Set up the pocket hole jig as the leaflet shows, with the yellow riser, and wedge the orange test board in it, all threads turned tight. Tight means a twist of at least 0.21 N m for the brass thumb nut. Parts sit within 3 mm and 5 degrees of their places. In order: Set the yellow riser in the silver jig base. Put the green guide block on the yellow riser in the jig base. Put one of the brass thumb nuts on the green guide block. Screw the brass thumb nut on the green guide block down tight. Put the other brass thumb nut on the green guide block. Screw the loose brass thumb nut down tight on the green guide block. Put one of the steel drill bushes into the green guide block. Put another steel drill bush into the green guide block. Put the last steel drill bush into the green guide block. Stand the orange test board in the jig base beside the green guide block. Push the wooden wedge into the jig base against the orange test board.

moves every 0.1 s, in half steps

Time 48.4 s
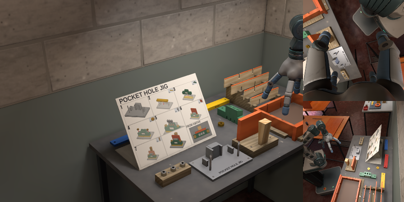C526 R620651559500600500450500413161t500407658i593500658m500593658r407500658e687610548

hold
R500494500
R500480500e500482500
R500464500e500464500
R500456500e500454500
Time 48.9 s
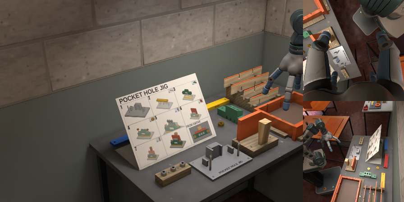C526 R620647559500600500451500413161t500407658i593500658m500593658r407500658e687606548

R500458500e500456500
R500466500e503460500
R500482500e503478500
hold
hold
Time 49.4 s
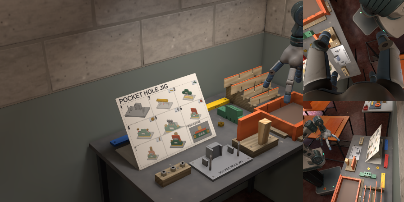C526 R620640559500600500451500413161t500407658i593500658m500593658r407500658e687599548

hold
hold
B502500498
B511500490
B525500478
B538499465
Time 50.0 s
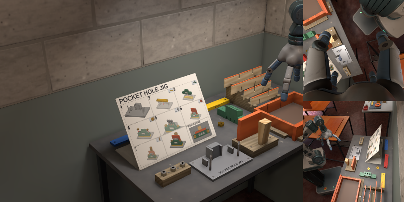C526 R617640564499600500448500415161t500407658i593500658m500593658r407500658e684599551

R497502505 B549498455
B556497450
B558497449
B557497451
B552498456
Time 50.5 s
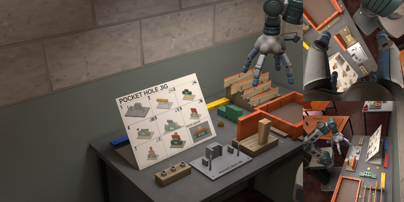C526 R605640596500600500433500426161t500407658i593500658m500593658r407500658e668599570

B544498464
B532499473
B518500485
R502498496
hold
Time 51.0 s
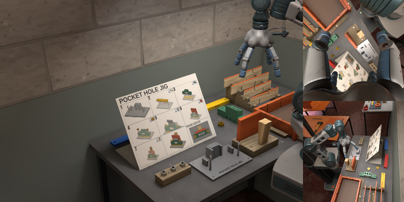C526 R601640612500600500427500432161t500407658i593500658m500593658r407500658e662599580

hold
hold
hold
Re494502492
Re486506480
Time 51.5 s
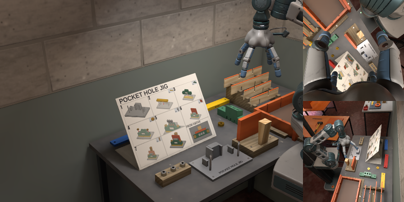C526 R601640611500600500427500432161t500407658i593500658m500593658r407500658e661599580

Re481508474
Re479508471
Re476508468
Re473506468
Re471506467
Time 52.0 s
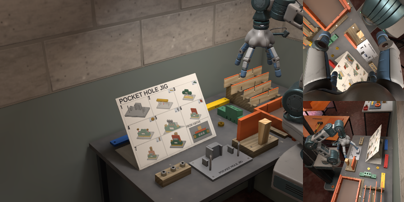C526 R601640611500600500427500432161t500407658i593500658m500593658r407500658e656601572

Re469506466
Re466504465
Re465504464
Re464502465
Re462502466
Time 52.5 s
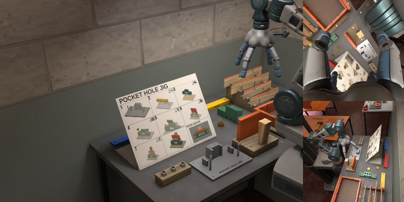C526 R601640611500600500427500432161t500407658i593500658m500593658r407500658e647602563

R498502501500502500500t500506500i494500500m500494500r506500500e462502469
R493510514500512500500t500512500i488500500m500488500r512500500e467498485
R487524531502524499500t500511500
R479544559502542499500t500511499i489500499m500489499r511500499
R468560578503560500500t500511500i489500500m500489500r511500500
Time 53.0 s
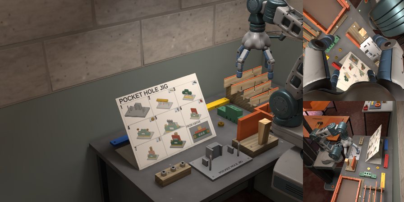C526 R599645618500600500416500446142t500420658i581500658m500581658r419500658e638601561

R463564585501566502500t500502500i497500500m500497500r503500500
R464562582501564502500t500510501i484500501m500484501r516500501e439484545
R467564586504566502500t500503500i497500500m500497500r503500500
R461572594504572502500t500512500i484500501m500484501r516500501
R459578604504578502500t500499499i503500499m500503499r497500499
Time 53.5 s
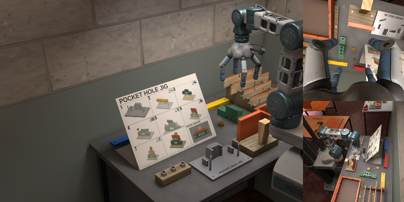C526 R590661638500600501400500497120t500430658i569500658m500569658r431500658e623597577

R458580607504580502500
R456580604505580503500
R457580605505580503500
R457580608504582505500i501500500
R455580606504582505500
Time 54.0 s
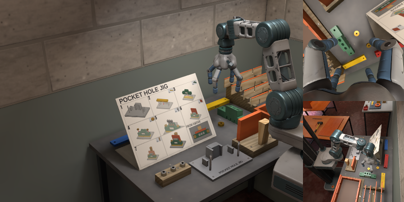C526 R578684669500600502429498570124t500429657i571500657m500571657r429500657e608604603

R458582607504580505500
R460582608505580503500
R464580607505578503500
R470576602504574505500
R479566587505562506500
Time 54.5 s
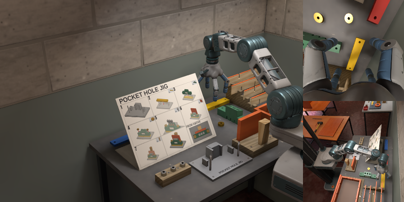C526 R568705696500600504493496600124t500429657i572500658m500572657r429500657e599630629

R491548564504546505500
R495526538503528503500
R497510518
hold
hold
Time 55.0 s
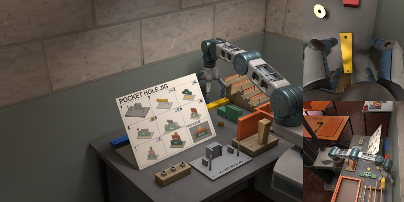C526 R567712705499600505516495599124t500429657i572500658m500572657r429500657e598645637

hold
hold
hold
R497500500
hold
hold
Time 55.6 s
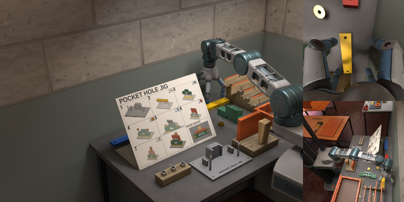C526 R567712705499600505516495599124t500429657i572500658m500572657r429500657e598645637

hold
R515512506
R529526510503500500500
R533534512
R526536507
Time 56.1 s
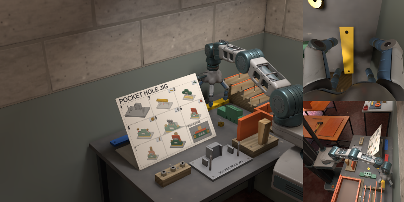C526 R571717707499600506516494599124t500429657i572500658m500572657r429500657e600643637

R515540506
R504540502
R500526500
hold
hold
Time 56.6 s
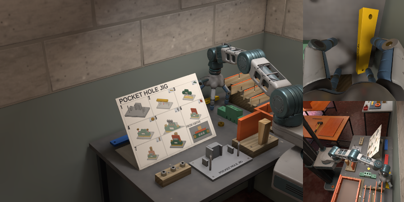C526 R573723709497600508517493598124t500429657i575500657m500572657r429500657e602644638

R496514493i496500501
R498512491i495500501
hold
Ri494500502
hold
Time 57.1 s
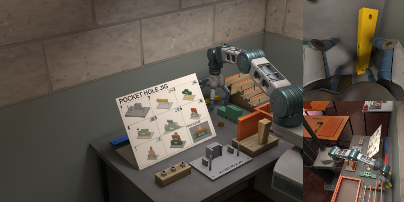C526 R573723709496600508517493598124t500429657i575500657m500572657r429500657e602644638

R499508493i493500502m500499500
R498502491i492500502
R494498492498500494500
R488494492
R479494494499502498500
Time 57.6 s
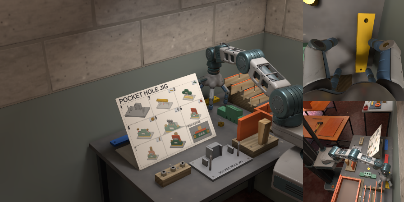C526 R571721707498600507517494598124t500429657i567500659m500571657r429500657e601644638

R469496494500502500500i499500500
R472500494501502502500i503500499
R479504497501502502500i504500499
R490502498i504500499
hold
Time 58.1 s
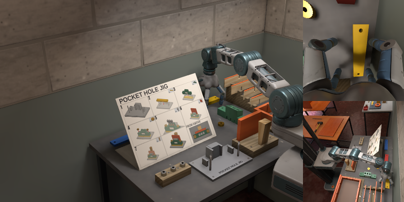C526 R566722706497600507519493598124t500429657i570500658m500571657r429500657e598646637

hold
R500510500500500503500i501500500
R503518497501500504500
R511516488498500501500
R515504477497500500500
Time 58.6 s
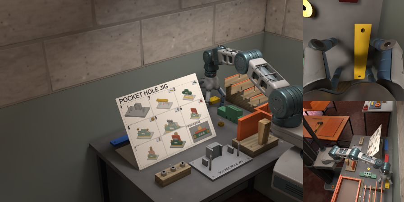C526 R567724705495600507519494598124t500429657i571500658m500571657r429500657e599644636

R518502475496500498500
R515502477495500497500
R510502487
hold
R502498499
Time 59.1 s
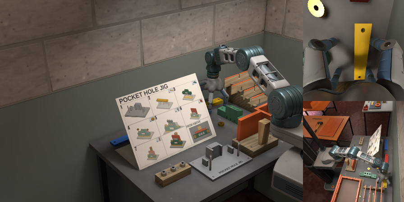C526 R570725701497600504519496598124t500429657i572500658m500571657r429500657e600639635

hold
Rt500506500i496500500m500495500r505500500
R497500505t500513500i489500500m500487500r512500500
R493500511t500513500i489500500r512500500
R489500515t500512500i489500500m500488500r512500500
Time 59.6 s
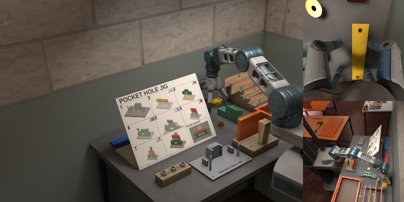C526 R569725702497600504519497598101t500441657i562500658m500561657r439500657e599641635

R489500515t500512500i489500500m500488500r512500500
R489500515t500512500i488500500m500488500r512500500
R491500515t500512500i488500500m500488500r512500500
R495500509t500512500i488500500m500488500r512500500
Rt500511500i488500500m500488500r512500500
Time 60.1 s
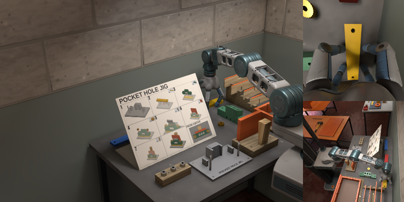C526 R566724705497600504519497598066t500459657i546500658m500544657r456500658e599648638

Rt500505500i487500500m500489500r512500500
Rt500503499i494500499m500495499r505500499
Rt500507497i489500496m500489496r510500496
Rt500513495i482500493m500482493r518500493
R500500500t500514496i480500493m500480493r520500493
Rt500513496
hold
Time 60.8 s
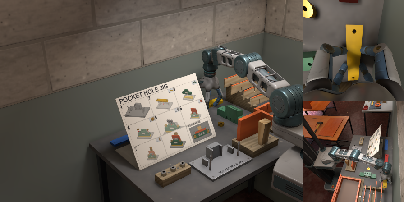C526 R566725705497600504519496598054t500464656i539500657m500537657r463500657e599648638

Rr518500494
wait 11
R500482497
R501464492
R500446466i482499494r518499494
R505436434i482499494r518499494
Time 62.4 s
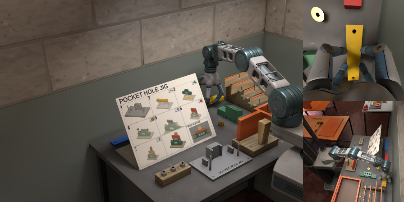C526 R567717701496600504519496598054t500464656i539500657m500537657r463500657e599640635

R515432405500498497500i482499494r518499494
R530436392500498497500i482499494r518499494e505386402
R546442389499498498500i482499494r518499494e519400397
R555446390i482499494r518499494e527414398
R555452387497498500500i482498494r518498494e530426395
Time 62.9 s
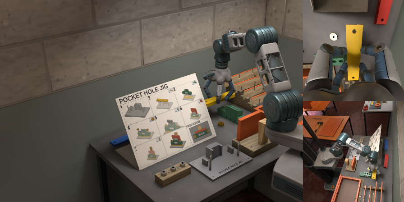C526 R577701673497600505518495598054t500464656i539500657m500537657r463500657e602611609

R547458384i482498494r518498494
R529468378i482498494r518498494
R508476374497498497500i482498494r518498494
R481484373i482498494r518498494
R458492377i482498494r518498494
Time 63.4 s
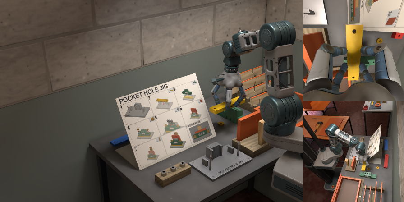C526 R579694640497600505516495599054t500464656i539500657m500537657r463500657e607599580

R442500382i482498494r518498494
R434504386i482498494r518498494
R436506384i482498494r518498494
R440508383i482498494m499481493r518498494
R453510380500498500500i482498494m499481493r518498494
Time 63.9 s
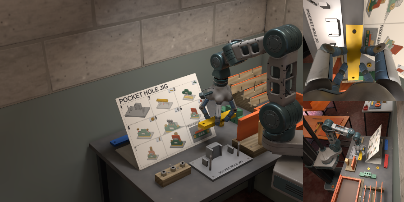C526 R563696609497600505516496599054t500464656i539500657m500537657r463500657e606597559

R470510375i482498494m499481493r518498494
R496508372498500501500i482498494m499481493r518498494
R518510377i482498494m499481493r518498494
R531510397i482498494m499481493r518498494e539502419
R532512419i482498494m499481493r518498494e528502427
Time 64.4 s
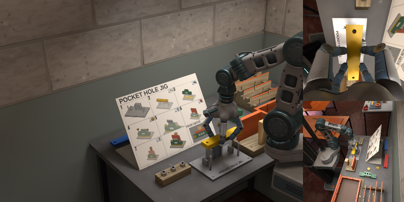C526 R565699578497600505516496599054t500464656i539500657m500537657r463500657e614597538

R522516451i482498494m499481493r518498494e510502458
R510520481i482497494m499481493r518497494e497500487
R503514497i482497494m499481493r518497494
Rt500512496i482497493m499481493r518497493
Ri482497493m499481493r518497493
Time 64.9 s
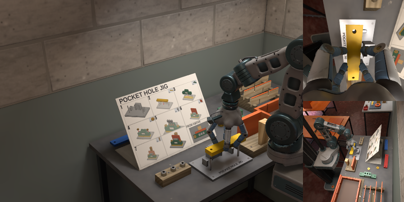C526 R567702574497600504516496599054t500464656i539500657m500537657r463500657e615597533

Ri482497494m499481493r518497494
Ri482497494m499481493r517497494
R497500500500498500500i482497494m499481493r517497494
R497502500i482497494m499481493r518497494
R497504500501498504500i482497494m499481493r518497494e497500490
R500506500502498509500i482497494m499481493r518497494e500500484
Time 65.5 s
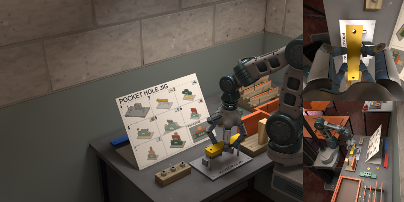C526 R566703574496600504515496599054t500464656i539500657m500537657r463500657e615597532

R502510499502500509500i482497494m499481493r518497494
R503514500501500507500i482497494m499481493r518497494
R503518500i482497494m499481493r518497494
R504518499i482497494m499482494r518497494
R503518500i482497494m499482494r518497494
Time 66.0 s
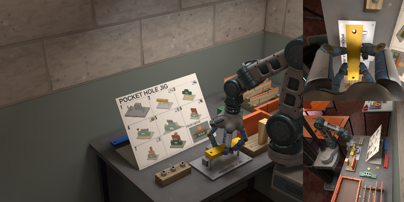C526 R567707573491599505514496599054t500464656i539500657m500537657r463500657e614597532

R501516502i482497494m499482494r518497494
R500512503500500497500i482497494m499482494r518497494
R498510501501500494500i482497494m499482494r518497494e478500505
Ri482497494m499482494r518497494
Ri482496494m499482494r518496494
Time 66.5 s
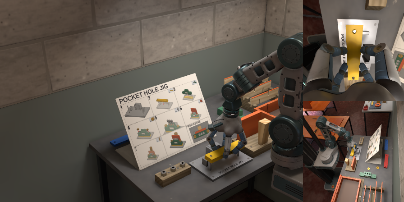C526 R567710573493600505514496599054t500464656i539500657m500537657r463500657e610597533

R500498500500500500500i482496494m499482494r518496494
Ri482496494m499482494r518496494
R500502500i482496494m499482494r518496494
R498514501499500496500i482496494m499482494r518496494
R498528501498500494500i482496494m499482494r518496494
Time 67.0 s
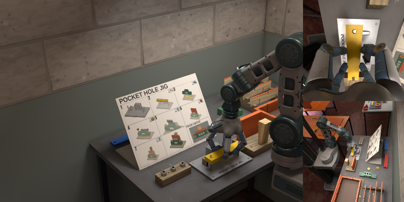C526 R567712574495600505514496599054t500464656i539500657m500537657r463500657e608597535

R498542501499500496500i482496494m499482494r518496494e464510522
R500548500i482496494m499482494r518496494e462514520
R500540500i482496494m499482494r518496494e471512518
R498528501i482496494m499482494r518496494e482510512
Ri482496494m499482494r518496494
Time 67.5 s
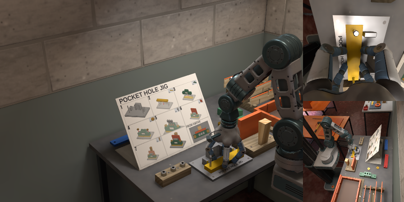C526 R567722574497600504514496599054t500465656i539500657m500537657r463500657e600600540

R500504500i482496494m499482493r518496493
Ri482496494m499482494r518496494
Ri482496494m499482494r518496494
Rt500509497i487497496m499486496r513497496
R498502501t500503499i495499499m500495499r505499499
R498498501t500499500i501500500m500501500r499500500
R498484501t500497500i503500500m500503500r497500500
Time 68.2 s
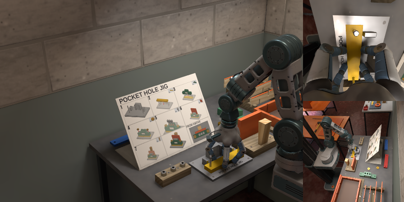C526 R567722574497600504514496599057t500463656i540500657m500539657r462500657e600600540

R498466501t500495500i505500500m500505500r495500500e523498471
R498444501t500489500i510500500m500510500r490500500e534494456
R498432501500498500500t500489501m500511500r489500500
R494438518500492500500t500493501i504500500m500510500r494500500
R489450540500482497500m500505500
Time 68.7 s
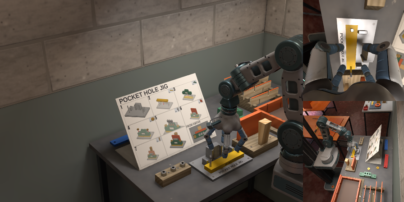C526 R566707576496600504510496599081t500451657i549500657m500551657r451500657e607598532

R485458570500466497500t500501500m500499500
R483460596500454497500t500501500
R490466617499446496500
R502474625499444496500
R516480627500444497500
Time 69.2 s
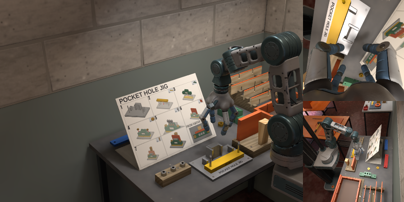C526 R564698604498600503466497594079t500452657i549500657m500549657r451500657e601599547

R528486625500444497500
R539492620500442497500
R548498618500442497500
R554500616500444500500
R558502615499444498500
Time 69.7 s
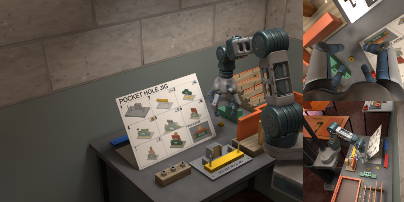C526 R576697636499600501424498565079t500452657i549500657m500549657r451500657e599603571

R561504613500444497500
R562506610502444499500
R559506604500448500500
R555506592500454500500
R539504569502466499500
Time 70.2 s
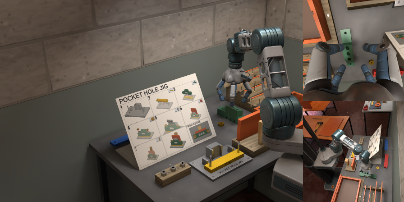C526 R591698663500600500403500523079t500452657i549500657m500549657r451500657e604608595

R524502542502478499500
R511500520502488499500
hold
hold
hold
